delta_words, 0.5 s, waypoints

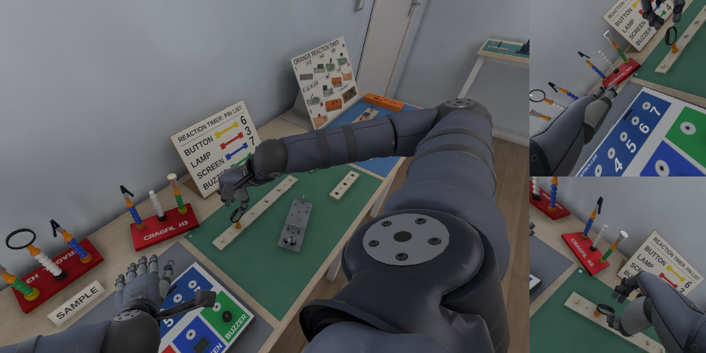R -74 500 442, 0 100 0, -76 0 65, 27, tips 15 26 124, 24 68 125, 6 68 125, -10 40 66, -21 39 60. L -210 552 214, -5 99 9, 46 10 -88, 29, tips 56 -104 74, 26 -143 97, 4 -153 102, -18 -145 98, -40 -123 85. Base. Head -50 42. Camera 603, 0 67 74, 100 0 0

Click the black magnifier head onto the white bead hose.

R right 1 down 11 tipaway 0 close 6t500505500i500495500m500495500r500500500l500500499 L right 0 close 1t501500500i500500500m500500500r500500500l500499499 B500500500
